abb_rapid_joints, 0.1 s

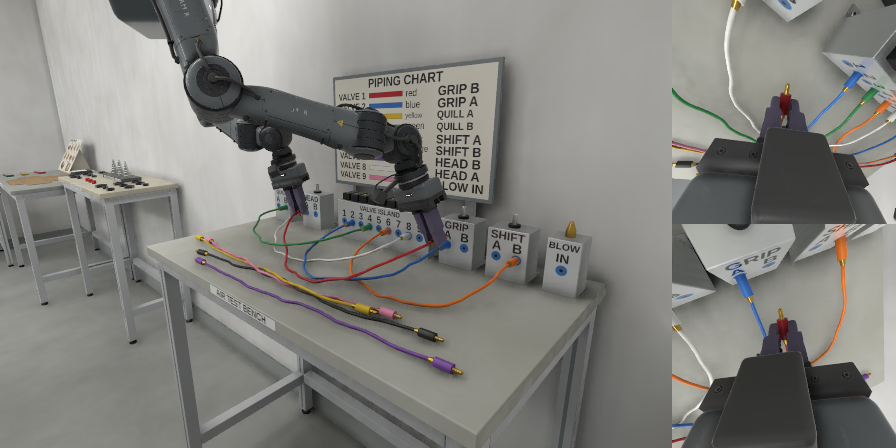R joints 10 16 -8 70 -14 -57 -6, 544 -349 92, 35 -13 -93, 40 -87 27, 14. L joints -2 11 -64 93 33 -72 89, 288 -7 93, 26 -2 -97, 81 -54 22, 14. Torso joints 725. Base. Camera 215 -1103 344, 15 95 -26, 99 -16 -3
T_ROB_R: MoveAbsJ [10.2,16.5,-7.6,69.6,-14.2,-57.5,-5.7], vmax, fine, tool0;
T_ROB_R: g_MoveTo 13.6;
T_ROB_L: MoveAbsJ [-1.7,11.1,-63.8,93.0,33.1,-72.2,89.0], vmax, fine, tool0;
T_ROB_L: g_MoveTo 13.5;
Set_torso [725.0];
Set_base [0.0,0.0,0.0];

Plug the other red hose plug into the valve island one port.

T_ROB_R: MoveAbsJ [14.6,17.2,-10.3,63.9,-16.6,-54.0,-9.8], vmax, fine, tool0;
T_ROB_R: g_MoveTo 0.0;
T_ROB_L: MoveAbsJ [1.6,9.2,-61.4,89.1,24.6,-68.4,83.0], vmax, fine, tool0;
T_ROB_L: g_MoveTo 0.0;
